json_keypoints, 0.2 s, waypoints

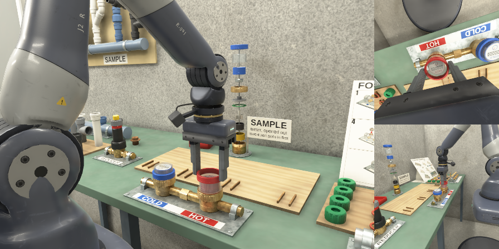R 395 -77 95, -1 0 -100, 1 100 0, 58. Base. Camera -89 -372 340, 79 57 -23, 58 -81 -4
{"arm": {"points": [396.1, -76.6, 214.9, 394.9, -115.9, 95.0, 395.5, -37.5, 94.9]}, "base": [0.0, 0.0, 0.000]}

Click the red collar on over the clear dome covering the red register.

{"arm": {"points": [396.2, -76.1, 205.1, 395.1, -111.4, 85.2, 395.7, -41.1, 85.1]}}
